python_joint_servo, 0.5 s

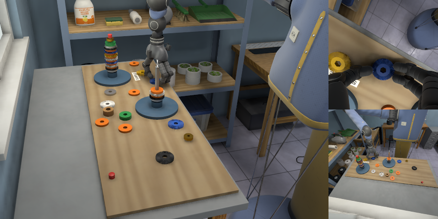R joints 117 58 -130 126 -68 1 28, 595 -368 20, 1 0 -100, -57 82 0, 47, tips 0 -37 161, 15 33 160, -15 33 160. Torso joints 625. Base. Camera 732 974 668, -11 -85 -51, -99 12 2
arm.servo_j([2.046, 1.011, -2.273, 2.191, -1.189, 0.025, 0.488])
arm.gripper.move(0.047)
arm.move_thumb(0.000, -0.037, 0.161)
arm.move_index(0.015, 0.033, 0.160)
arm.move_middle(-0.015, 0.033, 0.160)
torso.move(0.625)
base.move(0.000, 0.000, 0.000)

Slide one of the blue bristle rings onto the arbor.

arm.servo_j([2.064, 1.015, -2.262, 2.196, -1.208, 0.046, 0.492])
arm.gripper.move(0.031)
arm.move_thumb(0.000, -0.034, 0.161)
arm.move_index(0.015, 0.030, 0.159)
arm.move_middle(-0.015, 0.029, 0.159)
